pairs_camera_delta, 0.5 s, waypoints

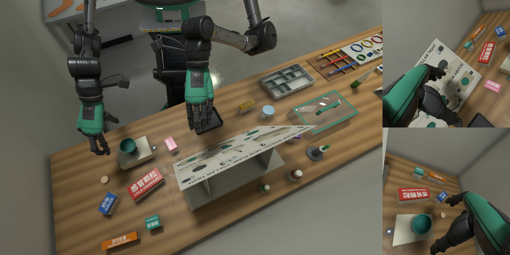R -266 28 574, 4 46 89, -13 88 -46, 96, tips 15 -10 124, 24 103 125, 6 104 125, -10 40 66, -21 39 60. L 7 -54 544, 4 46 88, 0 -89 46, 96, tips 15 12 123, 21 -106 124, 4 -106 125, -13 -107 122, -28 -104 102. Base. Camera 1517, -4 -46 -89

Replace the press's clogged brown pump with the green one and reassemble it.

R: position x=+20 y=+14 z=+35 rotation rx=-0.5 ry=-4.7 rz=-9.7 thumb thumb_x=+0 thumb_y=+0 thumb_z=+0 index index_x=+0 index_y=+1 index_z=+0 middle middle_x=+0 middle_y=+0 middle_z=+0 ring ring_x=+0 ring_y=+0 ring_z=+0 little little_x=+1 little_y=-1 little_z=+0 | L: position x=+13 y=-18 z=+0 rotation rx=+0.9 ry=+0.2 rz=-0.2 | base forward=+0 left=+0 turn_left=+0.0
